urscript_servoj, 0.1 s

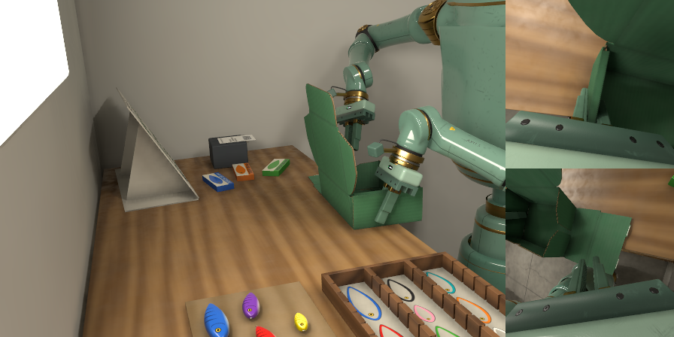R joints 58 79 -83 138 70 -50 57, 347 -220 86, 31 44 -84, 42 -86 -30, 13. L joints 22 20 -39 118 49 -117 79, 442 128 23, 43 -4 -90, -8 -100 0, 9. Torso joints 339. Base. Camera 945 1111 466, -22 -93 -28, -97 25 -7
servoj([1.0206, 1.3834, -1.4456, 2.4153, 1.2141, -0.8812, 0.9952]) # right
rq_move(224) # right
servoj([0.3843, 0.3543, -0.6846, 2.0517, 0.8601, -2.0363, 1.3740]) # left
rq_move(234) # left
set_torso([0.339])
set_base([0.000, 0.000, 0.0000])

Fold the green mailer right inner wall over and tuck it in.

servoj([0.9414, 1.4727, -1.4627, 2.3949, 1.1133, -0.6615, 1.0154]) # right
rq_move(231) # right
servoj([0.3800, 0.3643, -0.6934, 2.0427, 0.8356, -1.9980, 1.3620]) # left
rq_move(235) # left
set_base([0.000, 0.000, 0.0002])
